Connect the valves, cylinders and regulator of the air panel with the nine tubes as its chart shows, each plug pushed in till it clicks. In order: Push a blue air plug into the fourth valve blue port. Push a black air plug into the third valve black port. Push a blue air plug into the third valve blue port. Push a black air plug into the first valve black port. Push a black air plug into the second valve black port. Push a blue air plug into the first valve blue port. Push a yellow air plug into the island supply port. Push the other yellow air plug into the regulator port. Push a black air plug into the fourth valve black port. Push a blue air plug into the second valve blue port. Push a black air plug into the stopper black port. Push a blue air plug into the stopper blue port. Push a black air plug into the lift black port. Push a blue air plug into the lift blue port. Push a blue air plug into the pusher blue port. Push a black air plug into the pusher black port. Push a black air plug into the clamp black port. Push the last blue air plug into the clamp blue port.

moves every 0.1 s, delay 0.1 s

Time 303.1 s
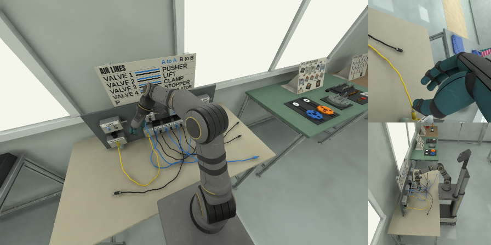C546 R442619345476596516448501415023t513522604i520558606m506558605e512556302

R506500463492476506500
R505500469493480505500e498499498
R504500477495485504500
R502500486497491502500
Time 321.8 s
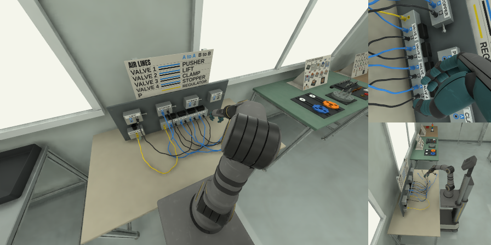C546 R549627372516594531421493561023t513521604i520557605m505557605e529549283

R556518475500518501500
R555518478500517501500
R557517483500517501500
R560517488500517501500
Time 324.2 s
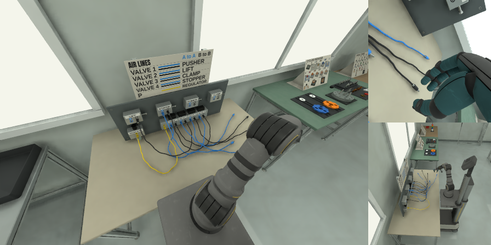C546 R612645361527595518470491595023t513521604i520557605m505557605e552561296

hold
B500496500
B500484500
B501472500
B501468499
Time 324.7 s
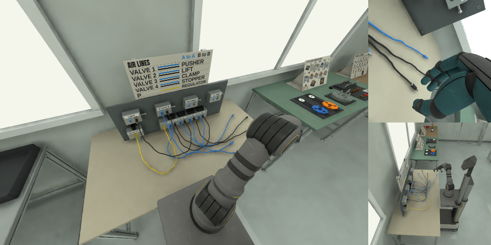C546 R612644361528594518470491595023t513521604i520557605m505557605e553560297

B501477499
hold
R496498499
hold
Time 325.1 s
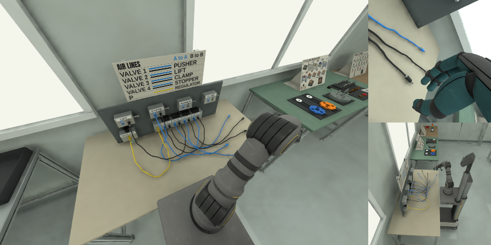C546 R612645361527595518470491595023t513521604i520557605m505557605e552560296

hold
hold
hold
hold
R503504500
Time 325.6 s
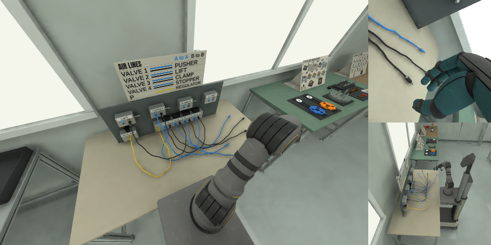C546 R612645361527595518470491595023t513521604i520557605m505557605e552561296

R507510500
R516523500
R525535500
R533545500
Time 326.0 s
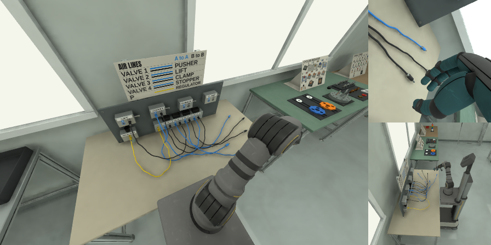C546 R616650361527595518470491595023t513521604i520557605m505557605e556564298

R537551499
R538554499
R536554499
R530551499
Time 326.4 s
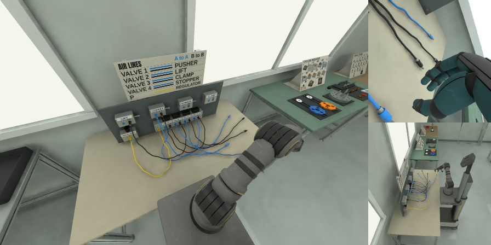C546 R628668360527595517470491595023t513521604i520557605m505557605e567577302

R521545499
R512535500501500499500
R506524500
R502513500
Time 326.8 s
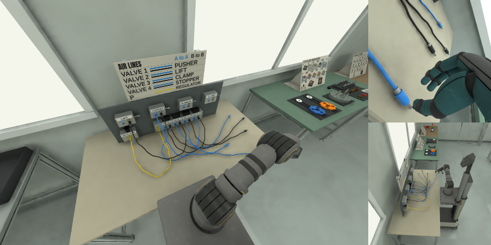C546 R632678360527595518470491595023t513521604i520557605m505557605e573588303

hold
hold
hold
hold
R499504501
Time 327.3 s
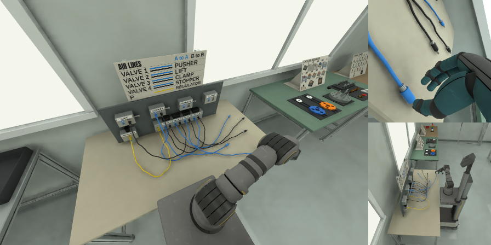C546 R633679360527594518470490595023t513521604i520557605m505557605e574589303

R498509502500501500500
R498515502
R498519502
R498518501
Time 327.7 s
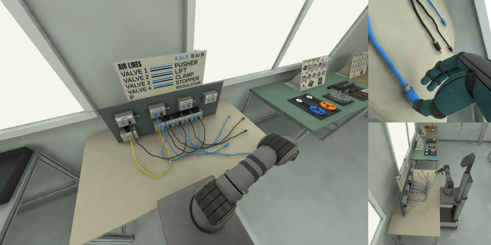C546 R632683360528594518470490595023t513521604i520557605m505557605e575591304

R498516501
hold
hold
hold
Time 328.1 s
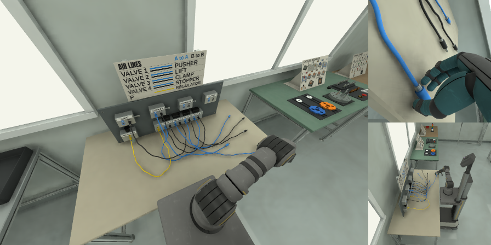C546 R632687361528594518471490595023t512522604i520557605m505557605e575593304

hold
R500501501t500504500i500495500m500495500
hold
Ri500495500m500495500
Rt501503500i500495500m500495500
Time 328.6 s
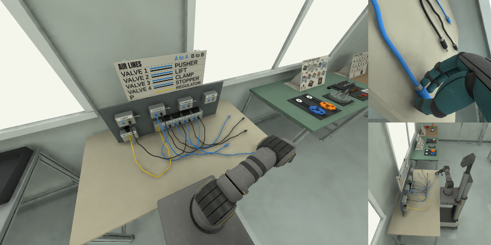C546 R632687361528594518471490595015t512525604i520552605m505552605e575593304

Rt501503500i500495500m500495500
Rt501503500i500495500m500495500
Rt501499501i500494500m500500499
Rt501508498i499496498m500496498
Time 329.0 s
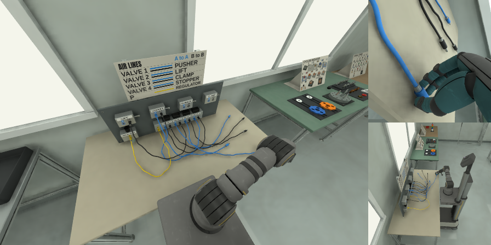C546 R632687361528594518471490595012t512525605i520549606m505549606e576593304

Rt502517494i498492496m500493496
Rt503524490i498490495m499490495
R499499500t503522491
R499496500i498488496m499489496
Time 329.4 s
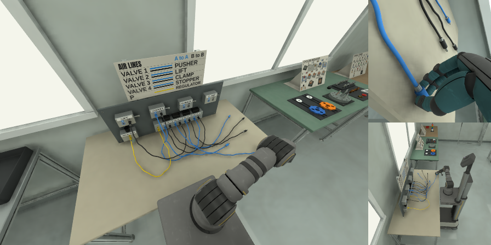C546 R632687361528594518471490595008t512527604i520549605m505548604e575593304

R499490500
R499480500t502514495i498491497m500492497
R496469500500498498500
R492460500501496496500m500493496
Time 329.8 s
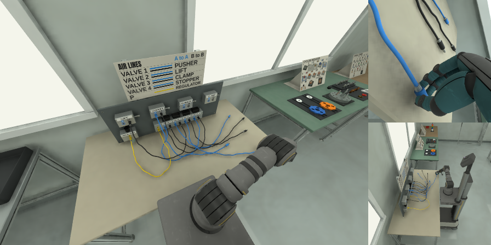C546 R632682361528594518470490595009t513527604i520549606m505548605e574590303

R486452500502492494500
R481446501503488492500
R478443501504486490500
R475441501504484489500t501518494i499491496m499492496
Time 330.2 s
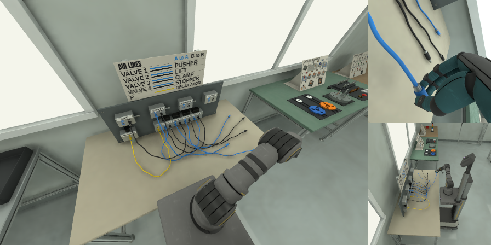C546 R628667361533591524460491591009t513527604i520549606m505548605e569578301

R474440501504484488500t502520493i498490496m499491496
R474440501504483488500t502522491i498489495m499490495
R474440500504483488500
R474440500504483488500
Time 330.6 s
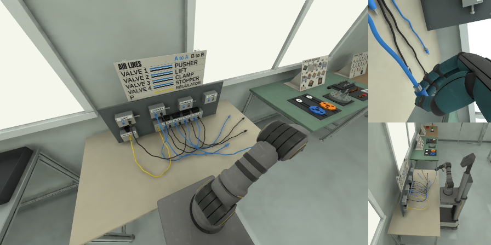C546 R620649361540585534444493583008t512527604i520549605m505548605e560566296

R474441500504483488500t502521492
R474441501504483488500
R471447501504483489500
R465455501503484490500
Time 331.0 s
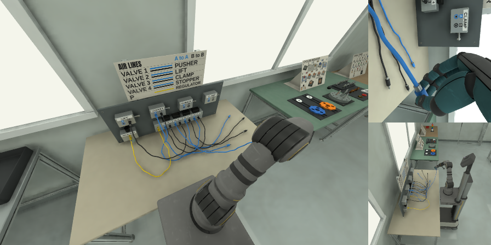C546 R613631362543578545430498572008t512527604i520549605m505548605e551558290

R456467502502484492500
R448479503501483494500
R441488503500483495500t502518493i498490496m500491496
R438493504499483496500t502520492i498489496
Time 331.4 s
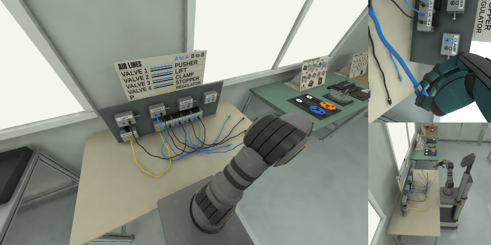C546 R598622362541574554419502559008t512527604i520549605m505548605e542553286

R437496504498483497500t502521492m500490495
R438497506498483497500
R441497510498483497500
R446497515498483496500
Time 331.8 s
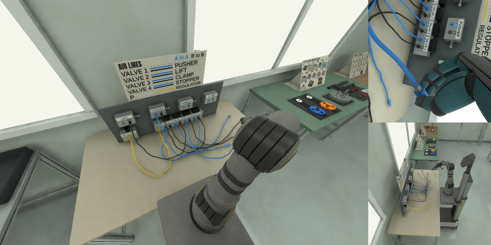C546 R580621364534573559410507544008t512527604i520549605m506548605e534550282

R448497519498483496500t501515495i498492497m498493496
R450498522498483497500
R448498524498483497500m499493497
R446498524499484497500t502515495i499492497
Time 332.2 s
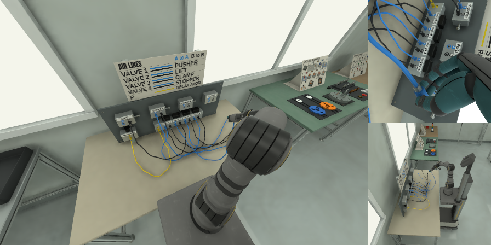C546 R564620370526573563404511527009t512527604i519549605m505548605e531549282

R442499524499483497500
R438499522499483497500
R435499519499483497500
R431499515498483496500
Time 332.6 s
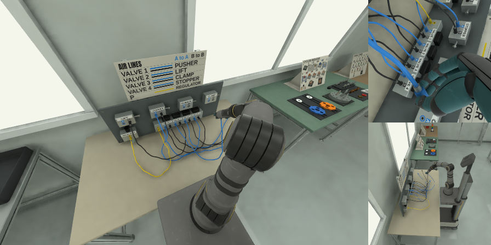C546 R543620378516573566401515507009t512527604i520549605m506548605e529549283

R428499508498484496500
R425500500499484496500
R423500490499484497500
R423500482499483497500
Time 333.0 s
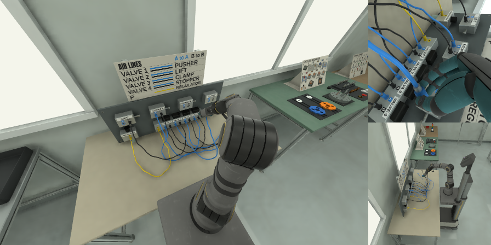C546 R523620378509574567402519493009t512527604i520549605m506548605e526549282

R426500477498483497500
R432500475498484497500
R443500478499486497500
R458499483499490498500
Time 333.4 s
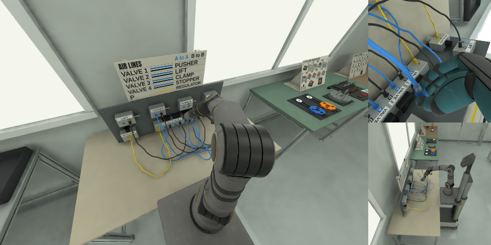C546 R502620372501575567405522476009t512527604i520549605m506548605e522548277

R472500489499493499500
hold
hold
hold
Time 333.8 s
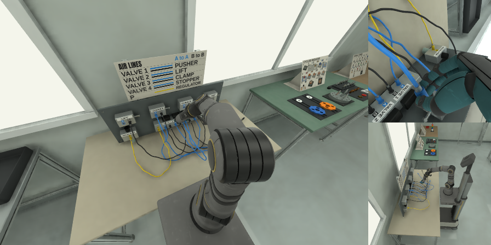C546 R494620369498575566407523471009t512527604i520549605m506548605e521548275

R500500500
hold
Rt503515495m499492496
B501504500
B502515500
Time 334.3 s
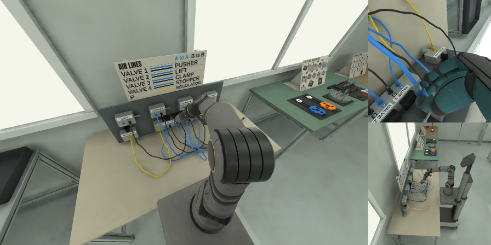C546 R494620369497575566407523470009t512527604i520549605m505548605e520548275

B504530500
B506545499
B508555499
B508559499
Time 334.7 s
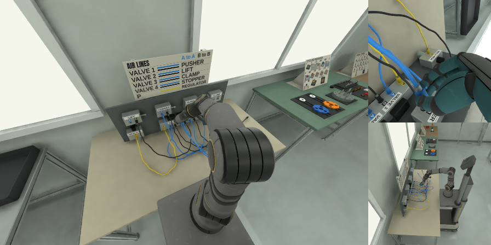C546 R494620369497575566407523470009t512527604i520549605m505548605e520548275

B508557500
B507550499
B505538499
B503522500
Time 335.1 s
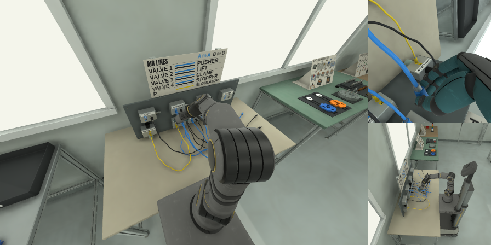C546 R495620369498575566407523470009t512527604i520549605m505548605e522548275

hold
hold
hold
hold
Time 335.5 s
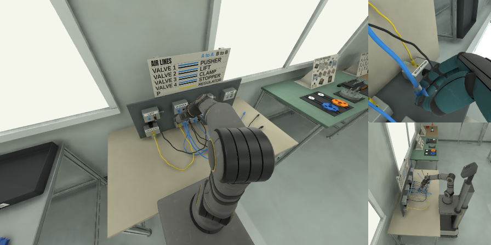C546 R494620369497575566407523470009t512527604i520549605m505548605e520548275

hold
hold
hold
hold
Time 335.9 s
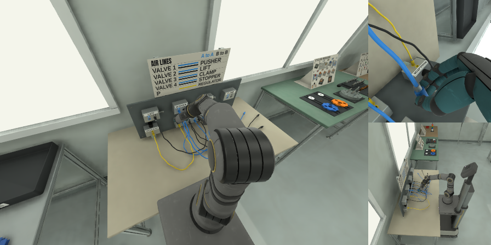C546 R494620369497575566407523470009t512527604i520549605m505548605e521548275

R495501503
R488502506
R473503512
R460505517
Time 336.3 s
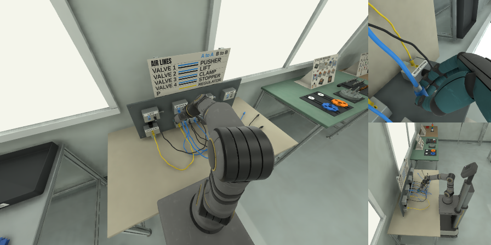C546 R492620370498575566407523470009t512527604i520549605m505548605e521548277

R449507516
R444507512t503516494m500492496
R444507501t503519493i498491496m499491495
R445507491t503521492i498490496m499490495
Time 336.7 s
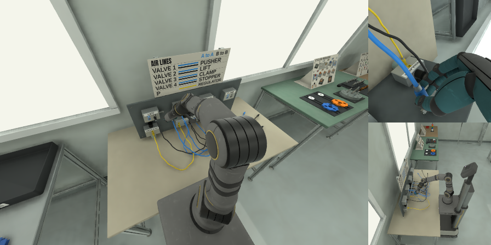C546 R476623374498575566407523470009t513527604i520549605m505548605e521549284

R448508485t503522492i498489496m499489495
R450508483t503518494i498490497m500491496
R452509488499499500500t502515495i498492497m500493497
R455509494496499499500
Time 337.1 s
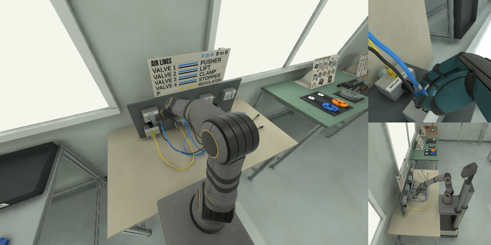C546 R459626369498576565407523470008t513527604i520549606m505548605e519550286

R462510503491499497500
R471511511486500495500
R481513517482500492500
R488514519480500491500
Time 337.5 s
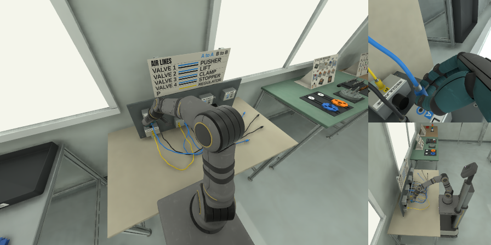C546 R450629371500583556409523467009t513527604i520549605m505548605e516553297

R493513517482500492500t502517494i498490497m499491496
R496510513486500494500t502519493i498489496m499490495
R498506508t502521491i498488495
R499503504496500498500t502518493i499490496m500491496
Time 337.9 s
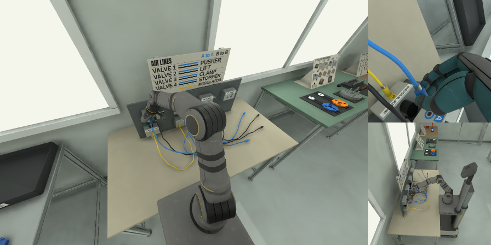C546 R448633375507591542410524463008t512527604i520549606m504547605e511560307

R500501502t501515495i499492497m501493497
hold
hold
hold
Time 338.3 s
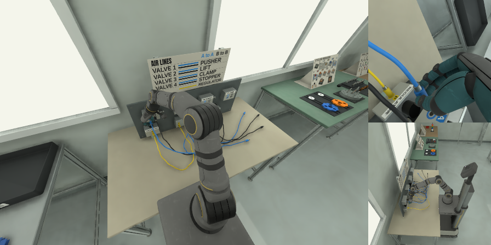C546 R448633375508591541411524462009t512527604i520549606m506548605e511560308

hold
hold
R501499500
R502499500
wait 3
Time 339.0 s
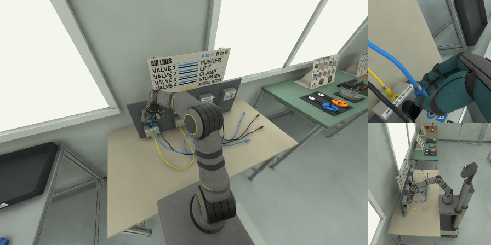C546 R449633375508591541411524462009t512527604i520549605m506548605e511560308

hold
hold
hold
hold
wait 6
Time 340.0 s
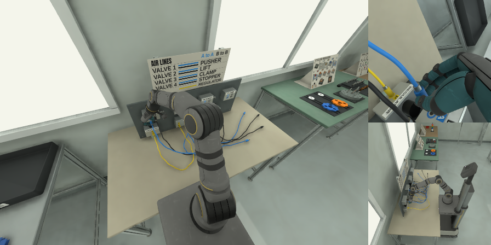C546 R449633375508591541411524462009t512527604i520549605m506548605e511560308

R499501502
R498502503
R496505506501500501500t503515495
R495506508502500501500
R495505509
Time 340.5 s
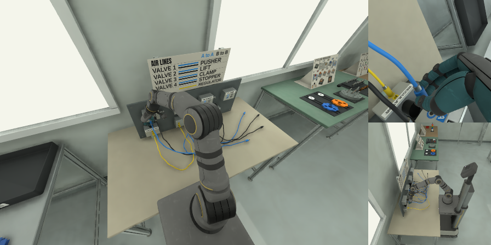C546 R448634376507591541410524463009t513527604i520549606m506548605e511561309

R496503509502500501500
R497501509
R497500509
R497500508
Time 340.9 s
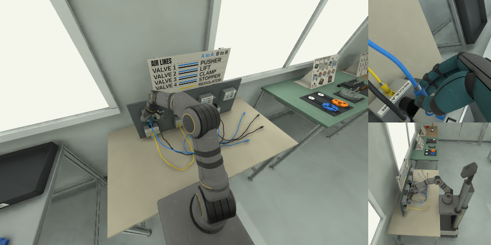C546 R446635379507590543410524463009t513527604i520549606m506548605e510563311

hold
R499499504
R500500502t502517494m498492496
Rt501515495
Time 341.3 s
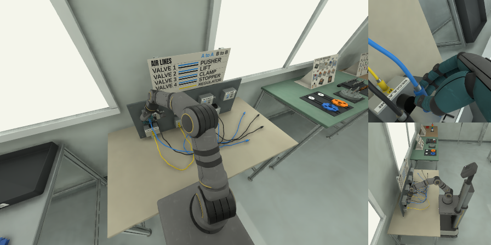C546 R446635380507590543410524463009t513527604i520549606m506548605e509564312

Rt501516494
Rt502519493i498491496m500491495
Rt502521492i498489496m500490495
Rt503525489i497487494m500488493
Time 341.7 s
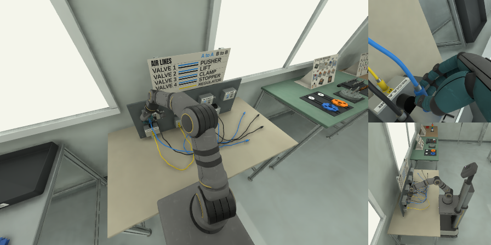C546 R445635381506590543410524463008t513527604i520549605m505547605e509564312

R500499504500499500500i497487495
R499499508t502524490i497488495m499488494
R499500511500498500500t502520492i498490496m498490495
R498500513500497500500t502522491i498488496m497488494
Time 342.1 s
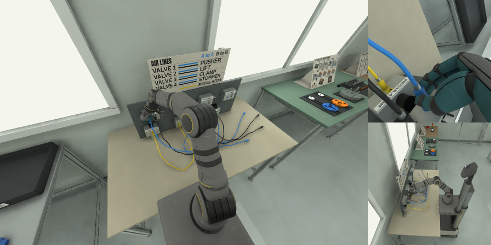C546 R445635381506590543411524462008t513528604i520549605m507548605e509565313

R498500514500497500500t502525489i497487495m498487493
R498500515500497500500t502527487i497485494m499485492
Ri497484493
Rt499525488
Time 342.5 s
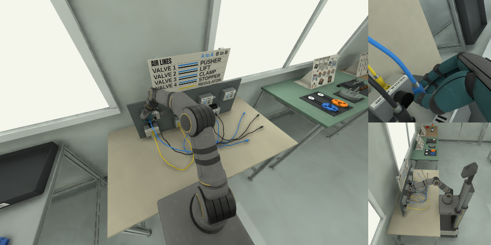C546 R444635384505590542412524459007t516529603i521550606m503548605e508567316

R500500506502502501500t501526487m502487493
R500500503502504501500
R500500502
hold
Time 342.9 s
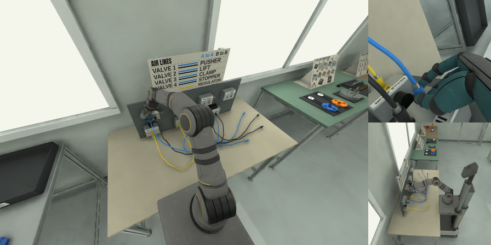C546 R444635384505590543412524460006t515528604i522549606m501546604e508567315

hold
R501500503500502500500
hold
hold
